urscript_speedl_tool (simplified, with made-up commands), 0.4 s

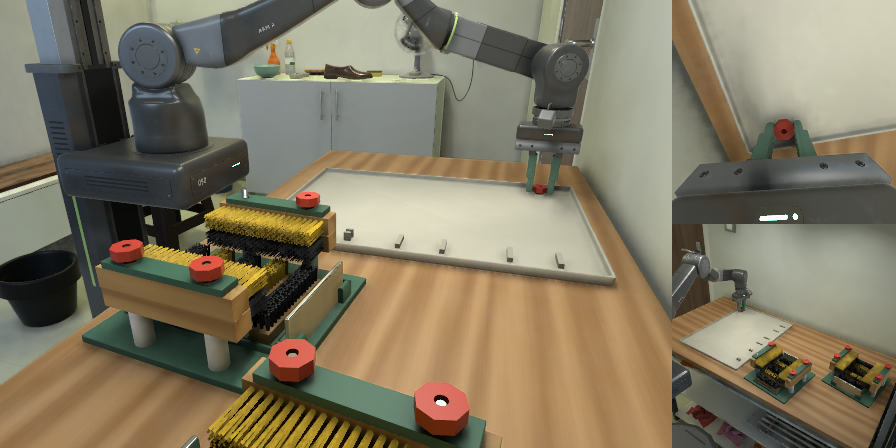R 398 281 868, 0 100 0, -91 0 41, 27. Base. Camera 301, 0 38 92, 100 1 0

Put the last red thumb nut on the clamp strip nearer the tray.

speedl(in_tool([0.006, 0.005, -0.044, 0.00, 0.00, -0.01]), a=5)
rq_move(219)
set_base([0.000, 0.000, 0.000])
